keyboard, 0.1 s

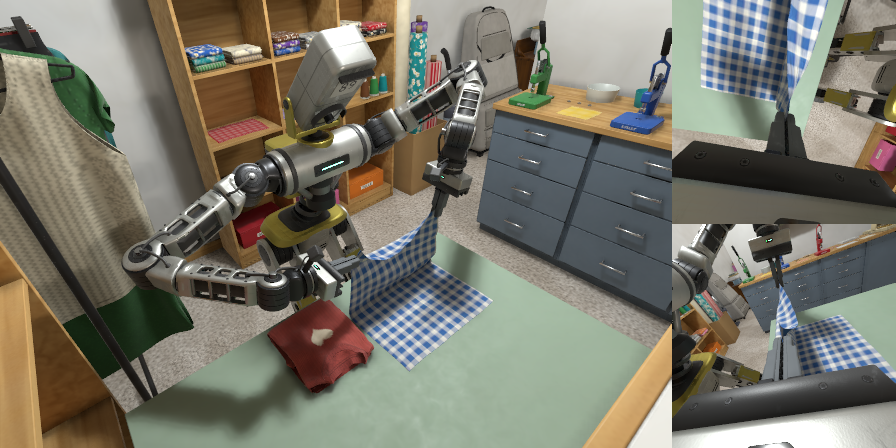R 0 564 655, 76 21 61, 61 8 -79, 2. L 227 553 827, -19 98 -4, -61 -8 79, 2. Base. Camera 1523, -4 57 82, 100 7 0

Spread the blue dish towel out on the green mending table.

R> d2 f3 s3 j1 x2 L> d3 f4 s3 i1 j1 x2
